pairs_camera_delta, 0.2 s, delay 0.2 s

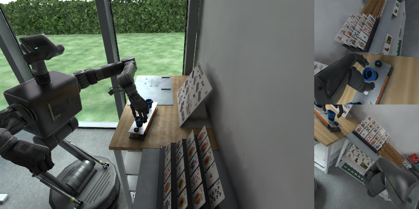R -387 223 566, 2 83 55, 100 -2 -1, 0, tips 21 44 80, 17 48 125, 6 43 74, -10 40 66, -22 39 59. L -100 79 890, 4 83 56, -66 -40 64, 59, tips 15 -9 124, 24 -82 125, 7 -83 125, -10 -41 60, -22 -41 54. Base. Camera 654, -3 -83 -55

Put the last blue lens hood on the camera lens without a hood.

R: position x=+0 y=+0 z=+0 thumb thumb_x=+0 thumb_y=+0 thumb_z=+0 index index_x=+0 index_y=+0 index_z=+0 middle middle_x=+0 middle_y=+0 middle_z=+0 ring ring_x=+0 ring_y=+0 ring_z=+0 little little_x=+0 little_y=+0 little_z=+0 | L: position x=+0 y=-7 z=-5 grip=+1 thumb thumb_x=+0 thumb_y=-1 thumb_z=+0 index index_x=+0 index_y=-1 index_z=+0 middle middle_x=-1 middle_y=-1 middle_z=+0 ring ring_x=+0 ring_y=+1 ring_z=+6 little little_x=+1 little_y=+1 little_z=+5 | base forward=+0 left=+0 turn_left=+0.0
